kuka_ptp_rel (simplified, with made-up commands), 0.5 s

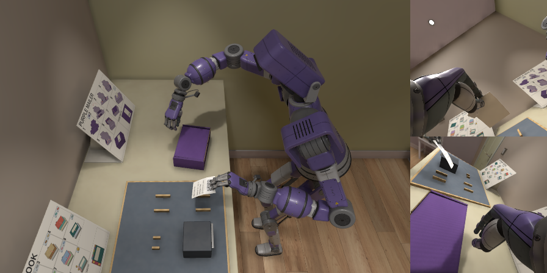R joints 112 42 -103 77 116 -46 -39, 589 -146 969, 0 0 -100, 47 88 0, 12, tips 15 34 124, 21 60 126, 4 60 125, -13 61 122. L joints -15 27 0 136 79 18 -61, 407 221 1019, 93 -5 -37, -37 2 -93, 0, tips 16 -40 124, 20 -50 125, 4 -50 125, -12 -45 121. Torso joints 465. Base. Camera 447 903 2048, 0 -67 -74, -100 -1 1

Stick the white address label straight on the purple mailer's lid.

R: PTP_REL {A1 0.06, A2 0.06, A3 0.00, A4 0.07, A5 0.00, A6 -0.01, A7 0.01}
R: GRIP(11.7)
L: PTP_REL {A1 15.83, A2 -9.52, A3 -20.14, A4 -3.94, A5 23.53, A6 3.26, A7 -39.25}
L: GRIP(0.5)
